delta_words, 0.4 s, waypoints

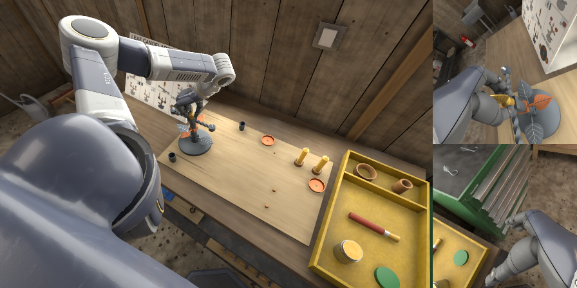R 474 485 -150, -2 72 69, 88 34 -33, 96, tips 15 -12 123, 21 106 124, 4 106 125, -13 107 122, -28 104 102. L -90 512 549, 0 100 -1, 94 0 -34, 14, tips 15 -32 124, 24 -60 125, 7 -62 125, -10 -40 59, -21 -40 53. Base. Head 41 51. Camera 689, 0 78 62, 100 0 0

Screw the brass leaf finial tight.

R right 0 L away 1 cw 47 close 14t501489497i499507498m500506498r500499497l500499498 B500500500 E500500
